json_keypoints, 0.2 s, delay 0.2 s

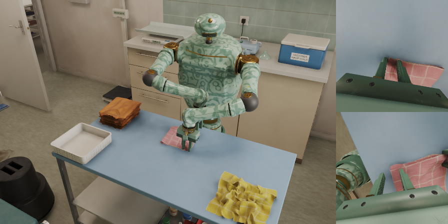R 339 72 42, 0 0 -100, 100 1 0, 40. L 498 75 14, 0 -7 -100, 2 -100 7, 26. Base. Camera 1613 611 1001, -74 -43 -52, -49 87 -2
{"right": {"points": [338.8, 71.2, 162.4, 308.7, 71.5, 42.4, 368.7, 71.8, 42.4]}, "left": {"points": [497.9, 83.4, 133.6, 498.2, 51.7, 15.6, 497.4, 97.9, 12.3]}, "base": [0.0, 0.0, 0.000]}

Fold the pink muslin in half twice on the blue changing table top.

{"right": {"points": [339.3, 71.1, 162.2, 309.1, 71.4, 42.3, 369.1, 71.7, 42.2]}, "left": {"points": [498.7, 81.5, 129.9, 498.1, 49.9, 12.3, 497.3, 91.2, 8.6]}}
